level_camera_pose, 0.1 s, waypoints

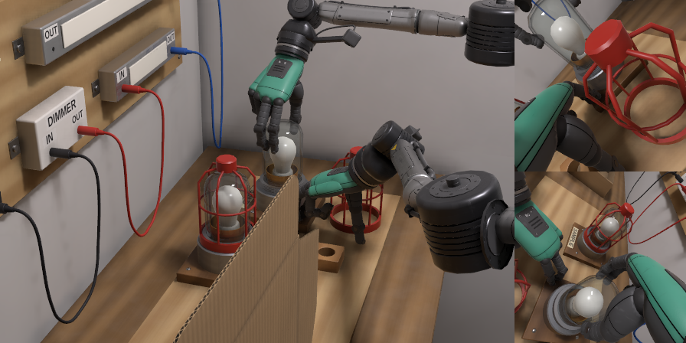R 40 576 1296, 1 100 2, -54 2 -84, 66, tips 15 5 124, 24 86 125, 6 86 125, -10 43 56, -22 42 51. L 120 700 1199, -7 100 4, 83 8 -56, 96, tips 15 12 123, 23 -106 124, 6 -107 125, -10 -41 67, -21 -39 60. Base. Camera 736, 0 45 90, 100 1 0
R510644574501600502446502416066t500500500i500500500m500500500r500500500l500500500 L530675550493600504583508444096t500500500i500500500m500500500r500500500l500500500 B500500500

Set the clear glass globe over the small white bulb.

R510646575499600500422499437051t500517499i499494500m500493499l501500500 L530677550496600503584505445096i499500500m500506502r500501500l501500500
